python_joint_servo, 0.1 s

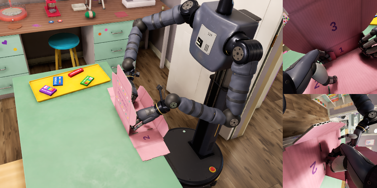R joints 53 43 -86 97 83 -24 -83, 514 -61 870, 60 21 -77, -34 94 0, 0, tips 22 47 120, 20 60 125, 4 53 122, -12 54 122, -28 56 109. L joints 4 16 -21 112 10 -61 30, 510 107 890, 16 -27 -95, -98 2 -18, 57, tips 15 -11 124, 23 -83 125, 3 -82 125, -12 -83 121, -28 -85 109. Torso joints 783. Base. Camera 941 919 1853, -36 -67 -64, -91 42 7
right.servo_j([0.922, 0.742, -1.494, 1.688, 1.450, -0.419, -1.444])
right.gripper.move(0.000)
right.move_thumb(0.022, 0.047, 0.120)
right.move_index(0.020, 0.060, 0.125)
right.move_middle(0.004, 0.053, 0.122)
right.move_ring(-0.012, 0.054, 0.122)
right.move_little(-0.028, 0.056, 0.109)
left.servo_j([0.070, 0.279, -0.373, 1.961, 0.166, -1.062, 0.531])
left.gripper.move(0.057)
left.move_thumb(0.015, -0.011, 0.124)
left.move_index(0.023, -0.083, 0.125)
left.move_middle(0.003, -0.082, 0.125)
left.move_ring(-0.012, -0.083, 0.121)
left.move_little(-0.028, -0.085, 0.109)
torso.move(0.783)
base.move(0.000, 0.000, 0.000)

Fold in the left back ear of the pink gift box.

right.servo_j([0.909, 0.716, -1.501, 1.643, 1.516, -0.428, -1.516])
right.move_thumb(0.021, 0.076, 0.102)
right.move_index(0.019, 0.036, 0.114)
right.move_middle(0.004, 0.049, 0.120)
left.servo_j([0.109, 0.263, -0.382, 1.914, 0.175, -1.061, 0.523])
left.move_index(0.022, -0.084, 0.125)
left.move_middle(0.004, -0.083, 0.125)
torso.move(0.782)
